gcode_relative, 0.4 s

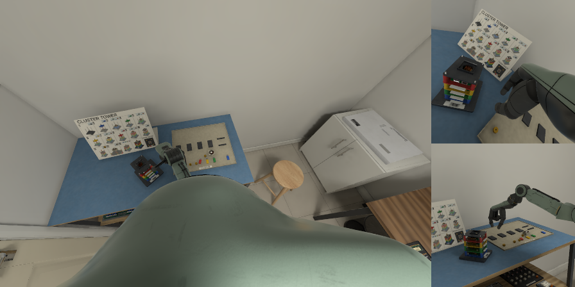R 538 216 152, 4 19 -98, 93 36 11, 12, tips 19 34 148, 21 79 150, 8 52 89, -13 48 80. Base. Camera 97 -14 941, 52 -11 -85, -20 -98 0

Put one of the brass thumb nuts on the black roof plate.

G91 G1 X1.5 Y-41.4 Z-57.0 A-7.3 B1.0 C14.4 S12.5
